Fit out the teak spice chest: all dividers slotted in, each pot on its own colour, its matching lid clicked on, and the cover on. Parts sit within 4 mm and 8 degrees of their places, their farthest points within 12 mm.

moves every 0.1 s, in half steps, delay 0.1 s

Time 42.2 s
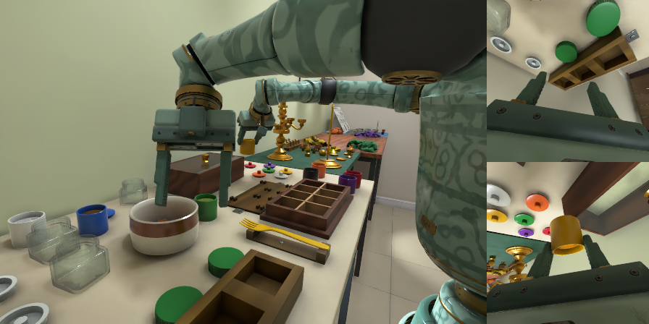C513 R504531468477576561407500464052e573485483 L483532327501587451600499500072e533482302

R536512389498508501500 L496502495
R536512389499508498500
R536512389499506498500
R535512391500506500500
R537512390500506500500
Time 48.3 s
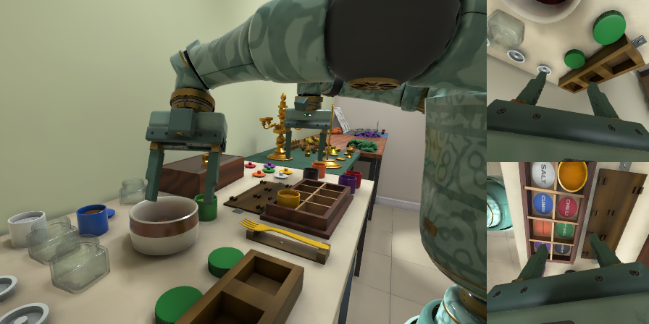C513 R541533415499600501403499522072e575478477 L478532335495587451600500490072e528483305

B502532430
B502534426
B502535422
B502534424
B502533426
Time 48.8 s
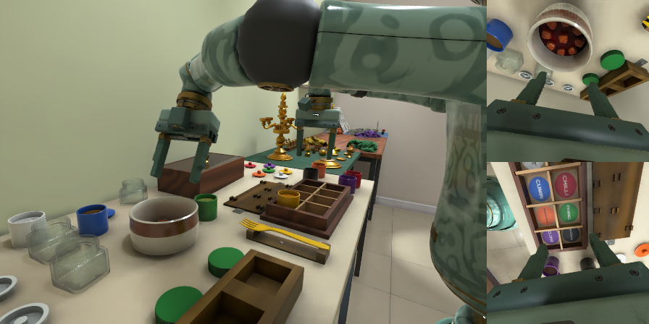C513 R550533423500600501412499547072e599478474 L469532363483587454594500465072e510483320

B502530432
B501526441
B501522452
B500517464
B500510478
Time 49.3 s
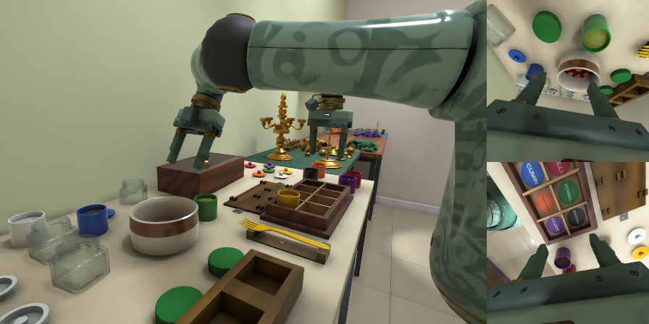C513 R560533428500600501424499565072e620478467 L467532387473587459584500445072e497483338

hold
hold
hold
hold
R504500501 L497500497500502500500
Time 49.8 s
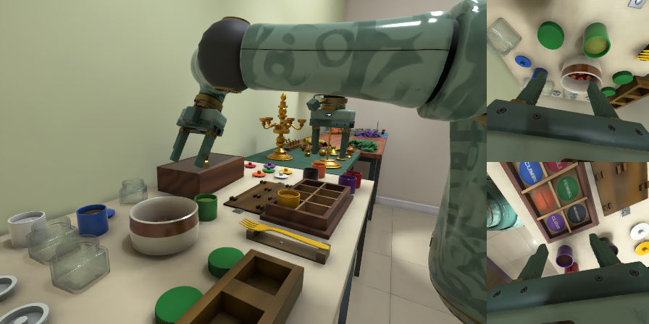C513 R561533429500600501426499567072e624478465 L468532390472587459582500443072e496483341

R518508509500508500500 L479502488500510500500
R534520520500516500500 L456506475500518500500
R553532531500524500500 L432512462500528500500
R566538539500530500500 L415514455500536500500
R571544542500532500500 L408516451501540502500
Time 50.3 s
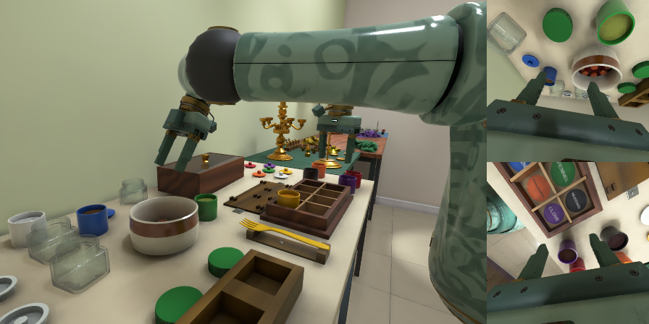C513 R570538434500600501435499576072e631480468 L456534384466587464572500431072e493487335

R566544539500530500500 L405516450501540502500
R547540526499524498500 L405516450501540502500
R526530514499514498500 L407514449501540502500
R512518504 L405516450501540502500
L407516449501540502500
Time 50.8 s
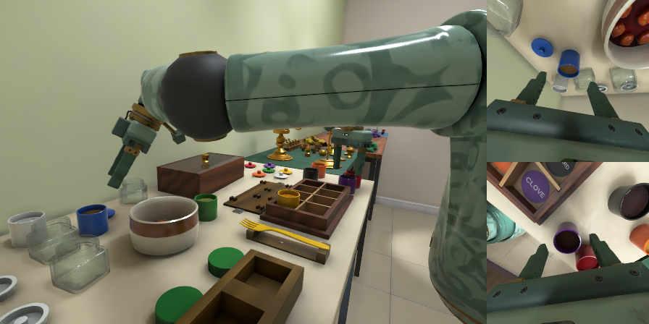C513 R582548441500600501453499588072e647486472 L431539371456587479543500410072e490497320

L408516451501542502500
R500498500 L408516453501540502500
L411520454501540502500
L416520457501538502500
L439520468501528502500
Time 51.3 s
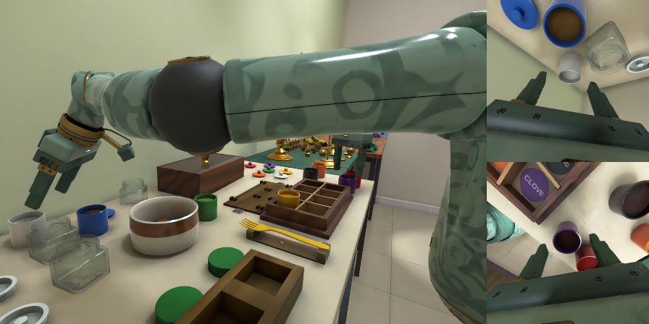C513 R582549441500600501452499588072e648486472 L407544359451587496508500400072e489499313

L465518482503516501500
L485512492
L495504497501502502500
hold
hold
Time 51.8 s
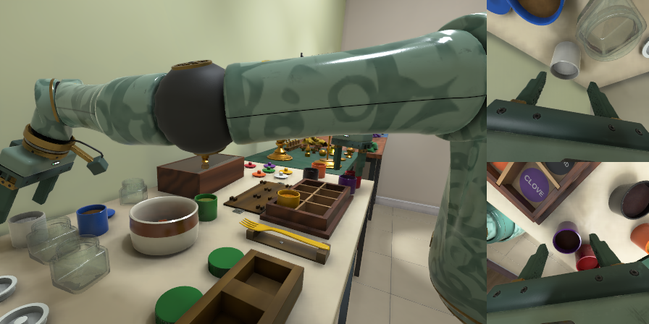C513 R582549441500600501452499588072e647486472 L400548355450587502498501400072e489500316

R504516499501502502500
R508532499
R506536500500502500500
R502530499
R501518497
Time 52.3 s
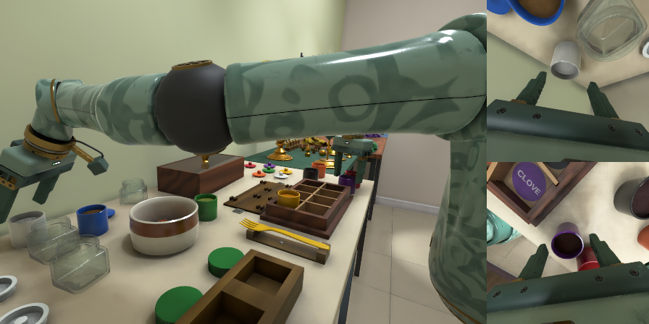C513 R583555442500600501453499589072e648490472 L400547355450587502498501400072e489500316

R501508497
hold
R500500500
R500498500500500500460
R500498500500500500460
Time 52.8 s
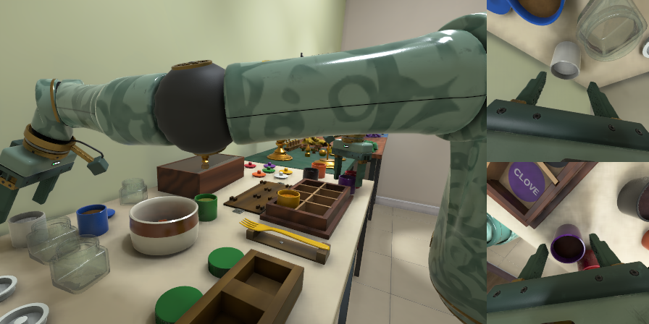C513 R583557441500600501453499589072e648491472 L400547355450587502498501400072e489500316

R500500500500500500460
R502500499500500500490
R502496499500500500490
R501476497500500500490
R497452497
R489428487
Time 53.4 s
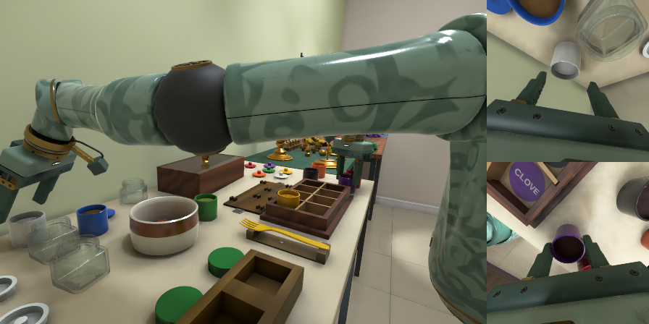C513 R583555441500600501453499589051e648490472 L400548355450587502498501400072e489500316

R476418472
R459436453
R445464438
R438492430
R442510433
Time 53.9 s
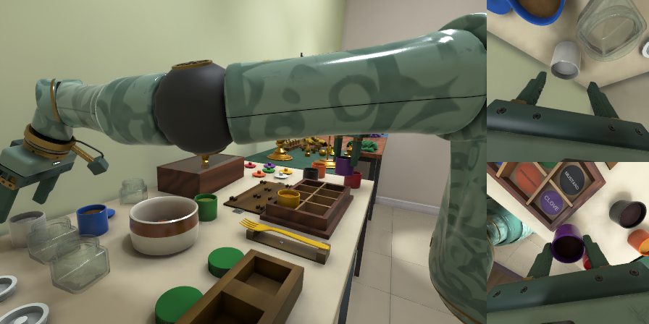C513 R575539432500600501454499589051e636478469 L400547355450587502498501400072e489500316

R458526451
R478530473
R493522492
hold
hold
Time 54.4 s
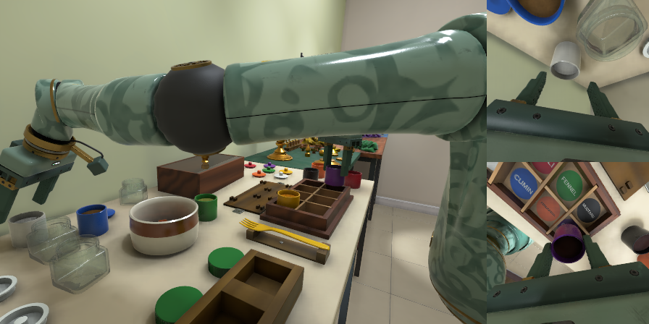C513 R565544422500600501454499589051e622480465 L400548355450587502498501400072e489500316

hold
R501506497 L503504508500502500500
R501514497 L503510514499502498500
R502522499 L501518510
R500526500e501526504 L501520504
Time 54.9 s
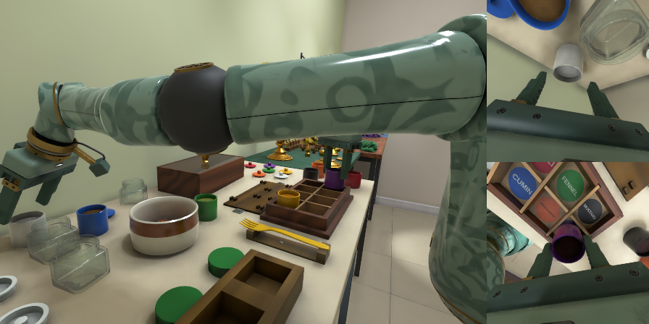C513 R565546422500600501454499589051e622482465 L400549357451587502497501400072e490500318

R502528499 L501524497
R502526499 L500524500
R502520499 L500516500
R500512500 L502506499
hold
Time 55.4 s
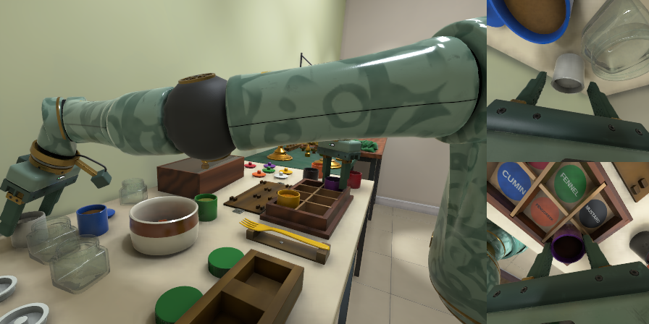C513 R565553422500600501454499589051e622487465 L400555357451587502497501400072e490502320

hold
L500500500
R502500499500500500514 L500500500500500500460
L500498500500502500460
L502498499500500500460
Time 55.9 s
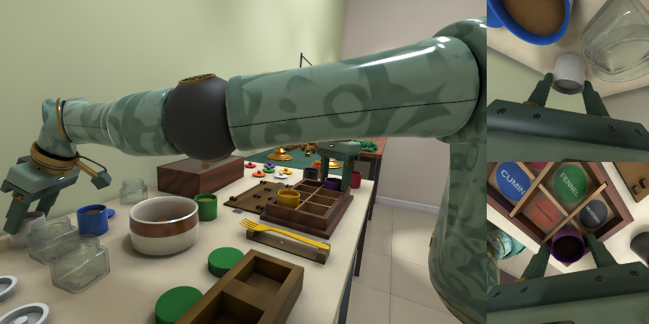C513 R565554422500600501453499589065e622488465 L400555357451587502497501400051e490502320

L502498499500500500490
L502498499500500500490
L500498500501500502490
R500488500
R501468502 L502498499500500500500
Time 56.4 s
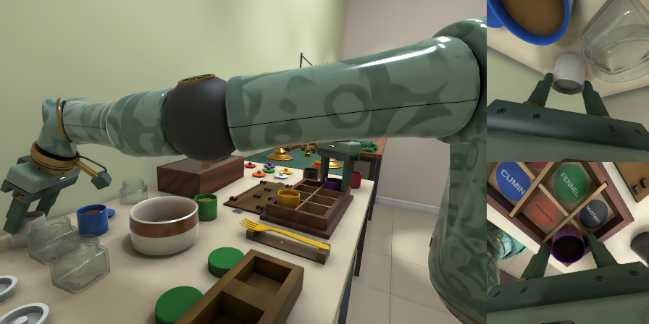C513 R565553422500600501454499589065e622488465 L400555357450587502497501400051e490503320

R499456517500504500500
R495458542500508500500
R491470568500514500506 L502484499
R488484589500516500500 L502460499
R486496597500518500500 L511434501500498500500
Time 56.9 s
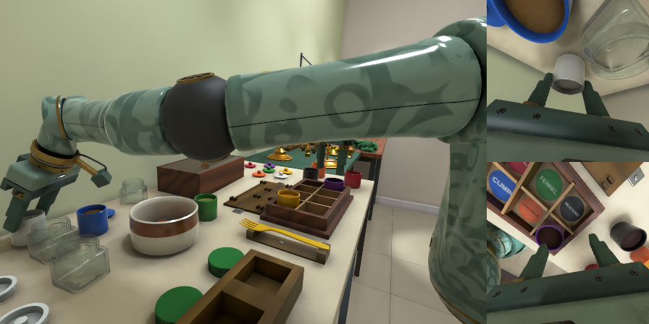C513 R564544433500600501460499592071e626482467 L400553357451587502497501400051e490502319

R486502602502518499500 L525412504500496500500e492466465
R487508599502518499500 L547412507500496500500e492468450
R488510595503516501500 L571424512500496500500
R489514575501514502500 L590448516500496500500
R494518546501510502500 L601472517499494498500
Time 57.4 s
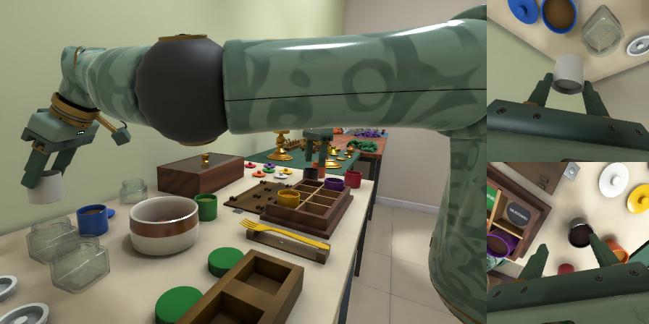C513 R561546458500600501475499597071e631485469 L412533359450586501500501400051e489496308

R497516522 L607490517499494498500
L609498518499494498500
R500500500502500499500 L610500520501494497500
L610500520501494497500
L610500520499494498500
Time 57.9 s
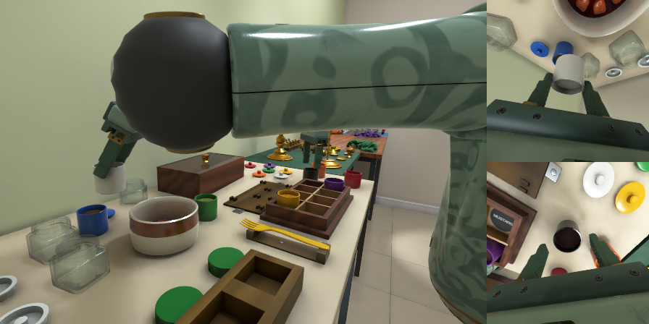C513 R560548463501600501478499598071e632487469 L440531364450586499505501400051e489495297

L610498520499494498500e498482507
L612500519499494498500
L612500519499494498500
L610500520499494498500
L611498522499494498500
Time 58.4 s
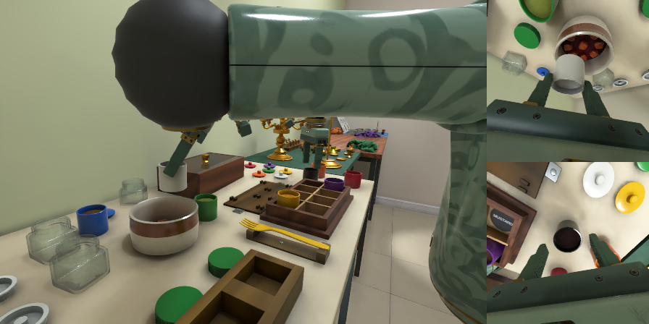C513 R560548463501600501478499598071e631487469 L468530369450586496510501400051e489492299

L610498520499494498500
L612498519499494498500
L610500520499494498500
L610500520499494498500
L610500520499494498500
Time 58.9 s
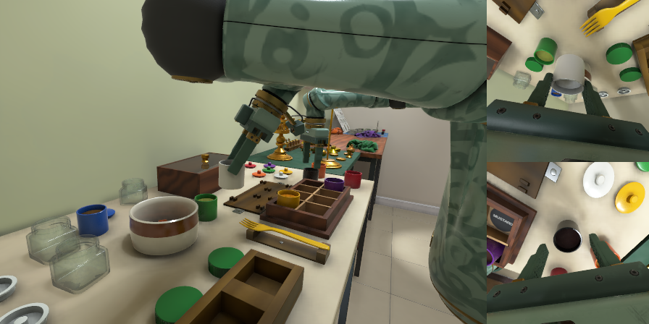C513 R560548463501600501478499598071e631487469 L497530374450587493515501401051e489482313

L612498519499494498500
L612500519499494498500
L612500519499494498500
L609508518499494498500e553466600
L605518517499494498500e556482597
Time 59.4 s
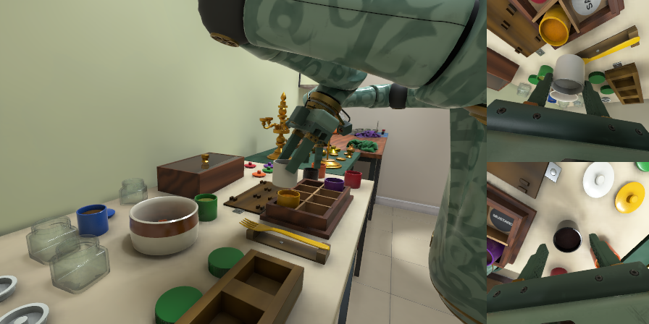C513 R560548463501600501478499598071e631487469 L525530379451587491520500402051e497468337

L585528514e548502581
L552534510499498498500e530516553
L526532502499498498500e511522528
L508516499
hold
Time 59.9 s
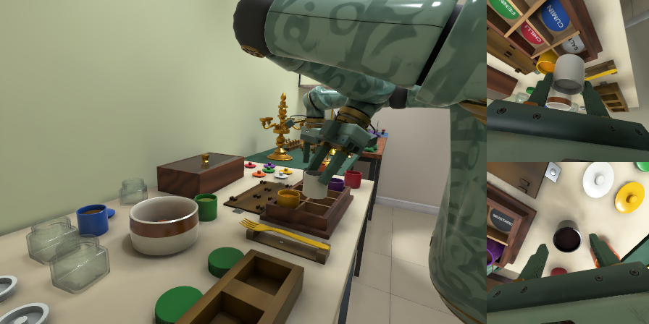C513 R560548463501600501478499598071e631487469 L540538382452587488522499403051e507468354

hold
R502514499 L502510499
R504532499 L502522499
R504536499 L500530500503500501500
R502530499 L500532500
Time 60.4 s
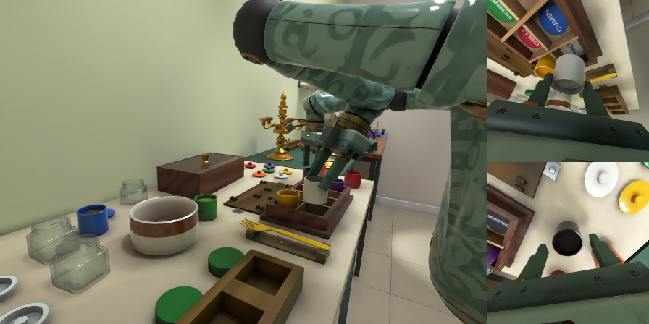C513 R560553463501600501478499598071e632489469 L541541382452587488522500403051e507470355

R499518498 L502532499500500500500
R499508498498500501460 L502532499
R500502500498500501460 L500530500e497534505
R502498499500500500460 L501530497
R502498499500500500490 L501522497
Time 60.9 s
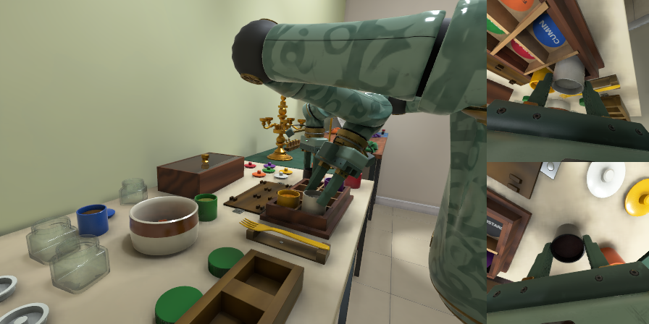C513 R560556463500600501478500598051e632492469 L541550382452587489522500403051e506478357

R500498500500500500490 L500512500500500500514
R500498500501500502490
hold
R501500497500500500500
hold
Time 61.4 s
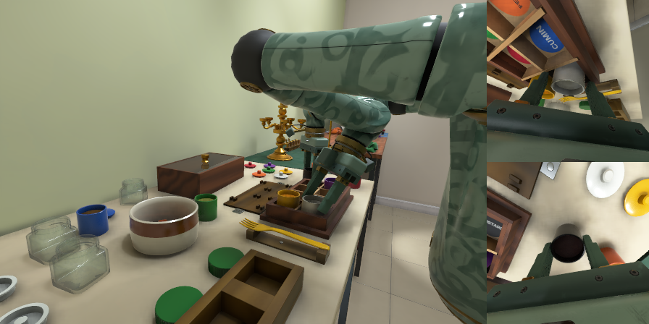C513 R560556463500600501478499598051e632492469 L540552382452587489523500403065e506481358

hold
R500494500 L501496497
R500476500 L499480498
R501452496 L496462499501496497500
R500426487 L475458500504488492500
R496412474 L449468500504480488507
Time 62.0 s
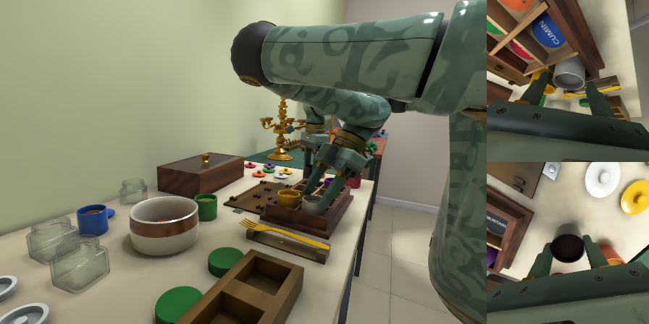C513 R560552463500600501478499598051e632489469 L540548382452587489523500403065e506478356

R488420451 L429480503505474484500
R485438429 L421490503507472483500e454526419
R481466413 L417496505509470482500e457536415
R481492405 L419500504509470482500
R481508407 L417502505509470484500
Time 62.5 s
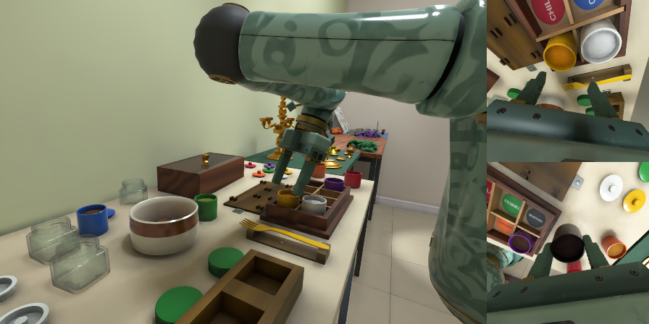C513 R557534448500600501478499598051e627477466 L522543383469594484545500411072e494481337

R483514417500500500500 L418502507512470485500
R488518441 L418502507514470485500
R495520466 L418504507514470485500
R498514488 L417506509515470487500
L418506508515470489500
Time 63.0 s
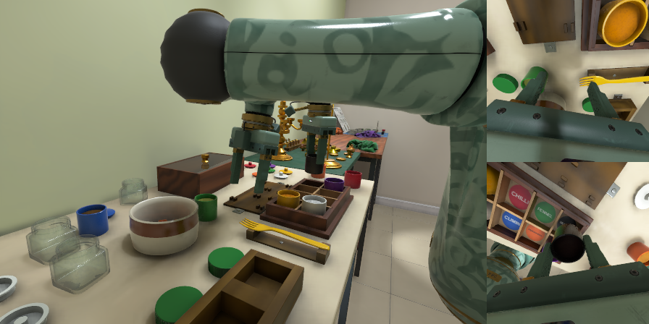C513 R553538430500600502478498598051e617476462 L500544385488599488568499427072e489488321

L420506508515470489500
L427508508514474491500
L447512505511482494500
L472516503508490497500
L489510504
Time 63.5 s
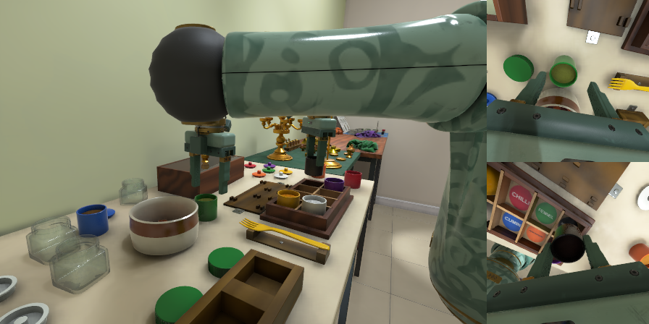C513 R553539430500600501478499598051e617477462 L481547387500600499584499445072e489492316

R502498499 L498504501502498499500
hold
L502498499
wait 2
L503498501
hold
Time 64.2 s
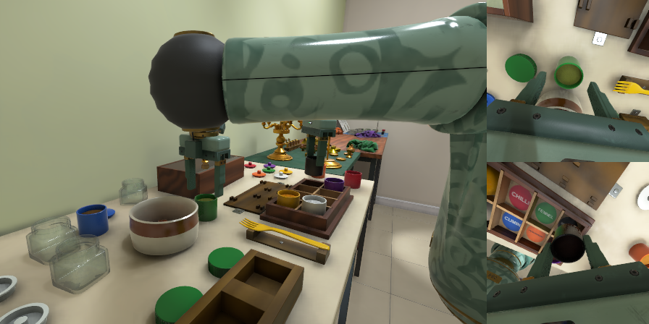C513 R553539430500600501478499598051e617477462 L479548387501600501585500447072e489494315

hold
L502498499
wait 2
R502510499 L503516501
R502522499 L505532503
R500530500 L503536501498500501500
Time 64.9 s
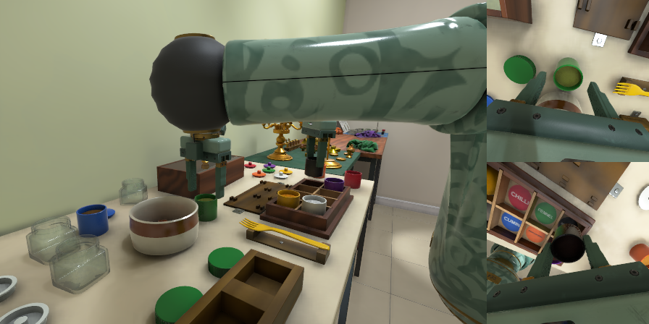C513 R553541430500600501478499598051e617477462 L480550388501600501585500447072e489494316

R500530500 L502528499
R502532499 L502518499
R501532497 L502508499501500502460
R502532499 L499502498501500502460
R500528500 L499500498500500500460
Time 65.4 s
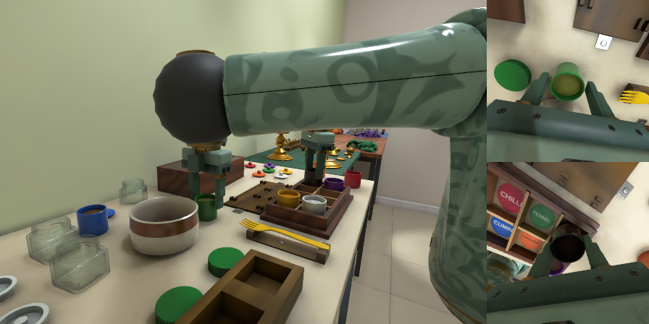C513 R553549430500600501478499598051e616483463 L480556388500600500585500447052e489498317

R500520500 L500500500500500500490
R499512498500500500514 L502500499500500500490
L502500499500500500490
R502500499
hold
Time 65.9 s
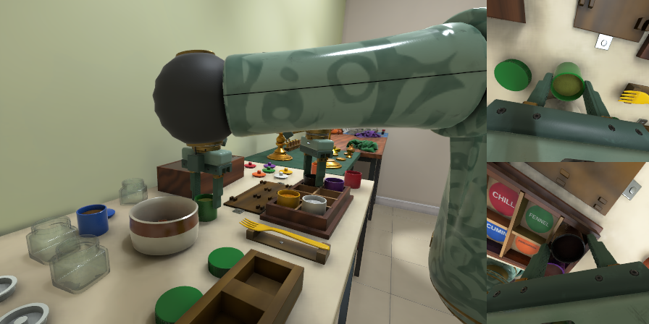C513 R553553430500600501478499598065e616486463 L480556388500600500585500447052e489498316

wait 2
R500496500 L500496500
R501478502 L502476499
R504460507 L507450502
R515456533 L522428508
R525464561500500500507 L539418516
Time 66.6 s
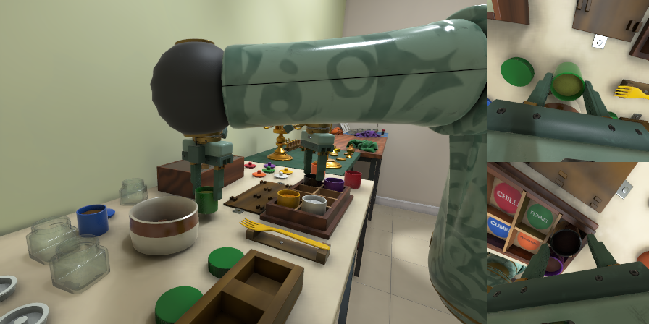C513 R553548431500600501478499598065e617484463 L481549388500600500585500447052e489495316

R533478586 L562428528
R537490597 L577446535
R539496603 L589462538
R538500601 L593476538
R538504601 L594490540
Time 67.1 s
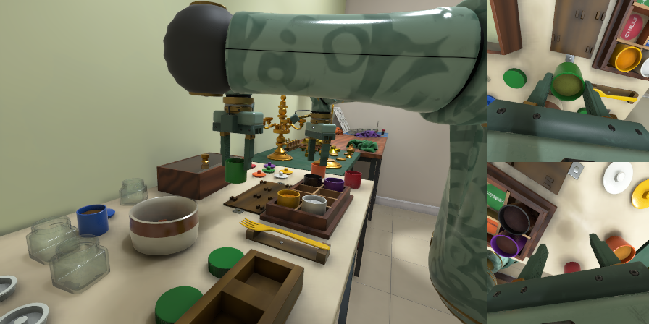C513 R562544456500600501478499598072e632483469 L499534396500600500585500447052e490485324

R537506604 L596496541
R536508600 L599502543
R534510590 L598504541
R525514563 L596504541
R515516537 L594506540
